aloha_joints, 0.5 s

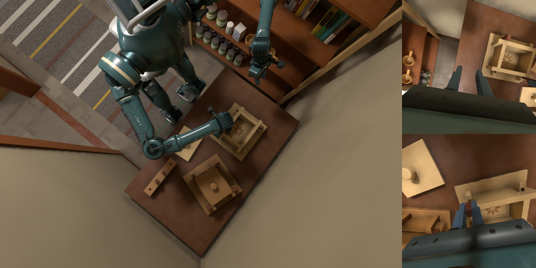R joints 77 28 -78 93 -101 96 -117, 482 -104 124, 0 0 -100, 0 100 0, 13. L joints 96 49 -87 113 -101 84 -116, 488 183 217, 34 -4 -94, 0 -100 4, 32. Torso joints 406. Base. Camera 503 -287 1152, -8 10 -99, 78 62 0
[1.672, 0.857, -1.524, 1.964, -1.759, 1.469, -2.018, 0.29, 1.348, 0.493, -1.360, 1.615, -1.768, 1.684, -2.048, 0.12, 0.406, 0.000, 0.000, 0.000]

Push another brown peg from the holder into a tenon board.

[1.672, 0.857, -1.524, 1.965, -1.759, 1.469, -2.018, 0.29, 1.302, 0.492, -1.390, 1.602, -1.811, 1.631, -2.058, 0.00, 0.406, 0.000, 0.000, 0.000]
